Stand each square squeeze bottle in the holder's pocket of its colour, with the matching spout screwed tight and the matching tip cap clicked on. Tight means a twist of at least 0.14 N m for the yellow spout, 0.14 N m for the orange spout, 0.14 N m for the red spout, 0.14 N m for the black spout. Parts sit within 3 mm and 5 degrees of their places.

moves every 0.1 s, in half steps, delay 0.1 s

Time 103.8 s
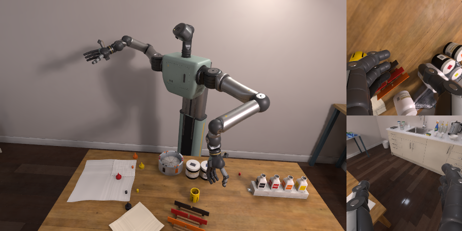C529 R359598619425534444439497579126t500425645i523574647m500574647r477574647e451596719 L565701441517592466555462425051t500535645i523467646m500466647r477467646e618609490

L380498520499492527500
L380498527503490528500
L384500534503490528500
L385500538503490528500
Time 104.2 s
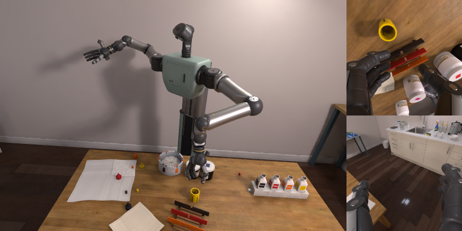C529 R359598619425534444439497579126t500425645i523574647m500574647r477574647e451596719 L538701446500594467567475430051t500535645i523467646m500466647r477467646e608611483

L386500545505490528500
L388498550507490527500
L393498555508490525500e449512483
L393498563508488525500e449512483
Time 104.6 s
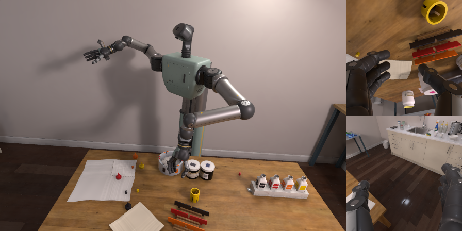C529 R359598619425534444439497579126t500425645i523574647m500574647r477574647e451596719 L512702456483594470576493435051t500535645i523467646m500466647r477467646e597615479

L398498567508488525500e445518489
L400500574510488524500
L405502579512488522500
L410504583515488519500
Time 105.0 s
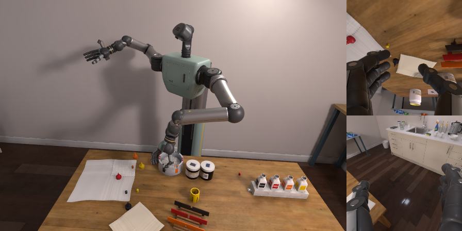C529 R359598619425534444439497579126t500425645i523574647m500574647r477574647e451596719 L489702472470592474582511443051t500535645i523467646m500466647r477467646e584619477

L414512586519486514500
L417518589521486508500e412528504
L424528593523486500500e402526510
L429534596524484494500e393530520
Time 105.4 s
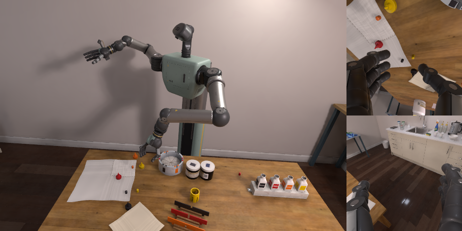C529 R359598619425534444439497579126t500425645i523574647m500574647r477574647e451596719 L470705491465592484586525455051t500535645i523467646m500466647r477467646e567626477

L437542597522482488500e385534532
L442546596519482483500e384532542
L445552599518484480500e380520551
L449556600514484479500e376500558
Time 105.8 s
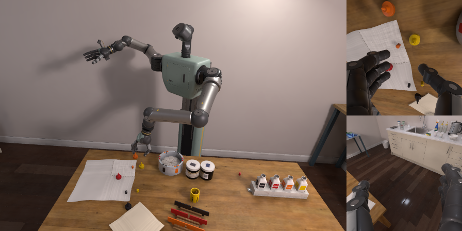C529 R359598619425534444439497579126t500425645i523574647m500574647r477574647e451596719 L456716513476597496593522471051t500535645i523467646m500466647r477467646e542633484

L453554595510482478500e374492573
L457552588506484477500e385498584
L468546568502486486500e419512575
L482536543500490494500e456518552
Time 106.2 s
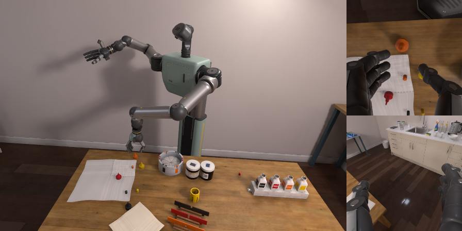C529 R358598619425534444439497579126t500425645i523574647m500574647r477574647e451596719 L445728534494600501599507484051t500535645i523467646m500466647r477467646e515633500

L495518519500494500500e480512526
L501504504
hold
hold
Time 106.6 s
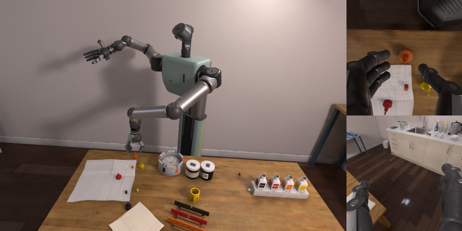C529 R359598619425534444439497579126t500425645i523574647m500574647r477574647e451596719 L444732537495600500599505488051t500535645i523467646m500466647r477467646e509635507

hold
hold
L504498501
L506496500
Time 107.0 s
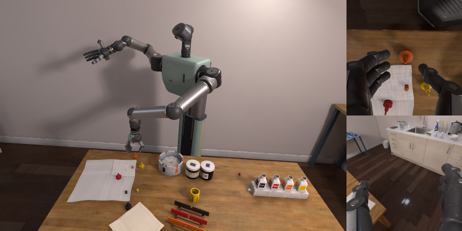C529 R359598619425534444439497579126t500425645i523574647m500574647r477574647e451596719 L443732538494600500599506488051t500535645i523467646m500466647r477467646e509635507

hold
hold
hold
L502514501t500498500i500502500m500502500r500502500
L502532501t500499500i500500501m500501500r500501500
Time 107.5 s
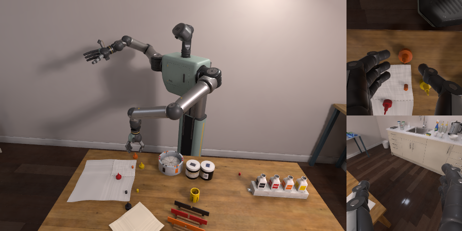C529 R359598619425534444439497579126t500425645i523574647m500574647r477574647e451596719 L444732537494600501599506488051t500535645i523467646m500466647r477467646e510635506

L502540501t500494499i500503500m500504499r500503500
L502538499500500500500t500498500m500503500
L504534499t500496500
L502526501t500490498i500506499m500505499r500506499
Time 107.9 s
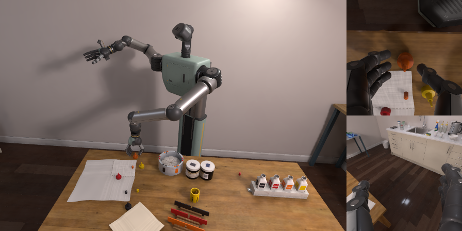C529 R359598619425534444439497579126t500425645i523574647m500574647r477574647e451596719 L444740537495600501599505488045t500532644i523469646m500469646r477469647e509639509

L502514501t500499500i500501500m500501500r500501500
L504504501t500502500m500499500
Lt500505502
Lt500503501
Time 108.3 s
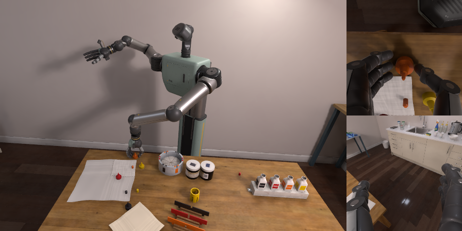C529 R359598619425534444439497579126t500425645i523574647m500574647r477574647e451596719 L444744537495600501599505488040t500529644i523471646m500471646r477471646e509641511

Lt500499500i500501500m500501500r500501500
Lt500495500i500504500m500504500r500505500
L502500499
Lt500495500i500504500m500504500r500505500
